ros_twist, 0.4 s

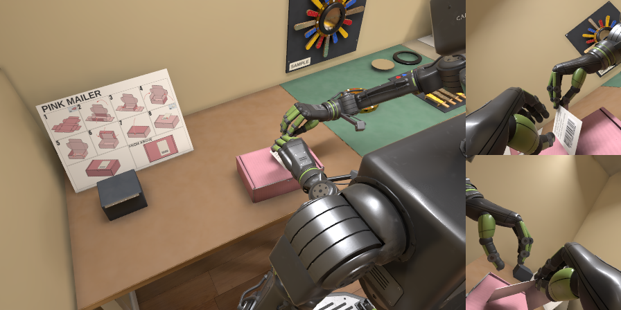R 492 -3 156, 4 81 -58, 5 58 81, 0, tips 15 41 124, 22 50 126, 5 48 124, -13 47 122, -28 49 110. L 429 32 150, 73 -6 -68, -67 5 -74, 24, tips 15 -27 125, 21 -66 125, 4 -66 125, -13 -67 121, -27 -69 109. Base. Camera -115 400 786, 67 -25 -70, -41 -91 -8

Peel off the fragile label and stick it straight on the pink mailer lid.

right_twist: {linear: {x: 0.018, y: -0.003, z: 0.043}, angular: {x: 0.21, y: 0.19, z: -0.10}}
right_gripper: {position: 0.000}
right_thumb: {thumb_x: 0.000, thumb_y: 0.000, thumb_z: 0.000}
right_index: {index_x: 0.000, index_y: 0.000, index_z: 0.000}
right_middle: {middle_x: 0.000, middle_y: 0.000, middle_z: 0.000}
right_ring: {ring_x: 0.000, ring_y: 0.000, ring_z: 0.000}
right_little: {little_x: 0.000, little_y: 0.000, little_z: 0.000}
left_twist: {linear: {x: -0.013, y: 0.006, z: 0.010}, angular: {x: -0.29, y: -0.42, z: 0.03}}
left_gripper: {position: 0.030}
left_thumb: {thumb_x: 0.002, thumb_y: 0.008, thumb_z: 0.000}
left_index: {index_x: 0.000, index_y: -0.007, index_z: 0.000}
left_middle: {middle_x: 0.000, middle_y: -0.008, middle_z: -0.001}
left_ring: {ring_x: 0.000, ring_y: -0.007, ring_z: 0.000}
left_little: {little_x: 0.002, little_y: -0.009, little_z: 0.000}
cmd_vel: {linear: {x: 0.000, y: 0.000}, angular: {z: 0.000}}
